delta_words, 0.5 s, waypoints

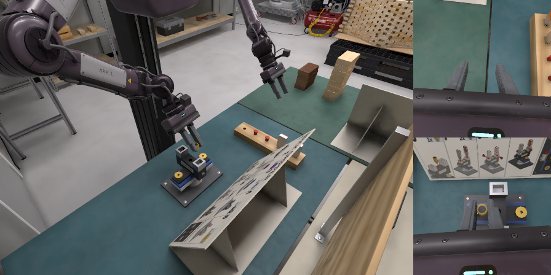R -40 502 500, 48 78 -40, -64 0 -77, 17. L 318 518 828, 46 77 -45, -69 0 -72, 46. Base. Camera 1455, -1 68 73, 100 2 0

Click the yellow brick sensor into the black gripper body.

R left 19 down 9 near 23 cw 4 close 17 L right 0 tipaway 0 B500500500
